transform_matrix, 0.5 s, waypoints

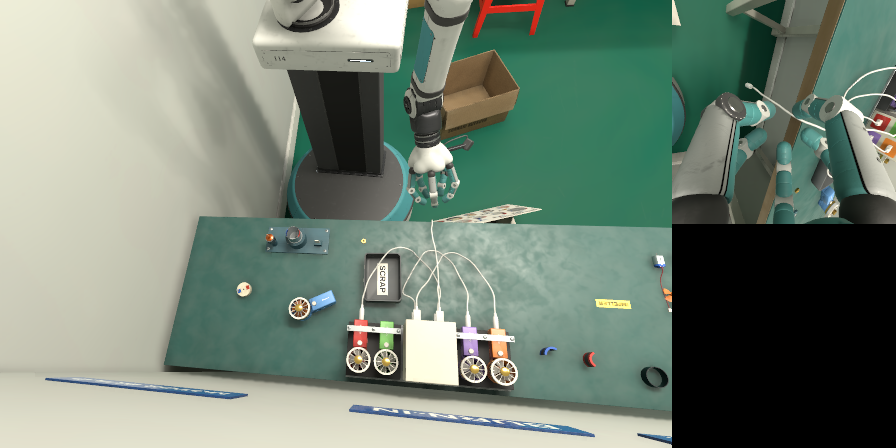R 337 333 827, 53 23 -82, 77 -54 35, 40, tips 0 -28 147, 27 -8 147, 16 22 147, -16 23 147, -27 -9 146. Base. Camera 775 255 1681, -36 -18 -92, -16 98 -13
matrix: 0.364 0.766 0.529 0.337 0.810 -0.541 0.225 0.333 0.459 0.347 -0.818 0.827; gripper: 0.040; thumb: 0.000 -0.028 0.147; index: 0.027 -0.008 0.147; middle: 0.016 0.022 0.147; ring: -0.016 0.023 0.147; little: -0.027 -0.009 0.146
base: 0.000 0.000 0.000

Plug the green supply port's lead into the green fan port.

matrix: 0.001 0.910 0.415 0.336 0.989 -0.061 0.132 0.345 0.146 0.410 -0.900 0.696; index: 0.027 -0.009 0.147; middle: 0.017 0.022 0.147; ring: -0.017 0.023 0.147; little: -0.027 -0.009 0.147
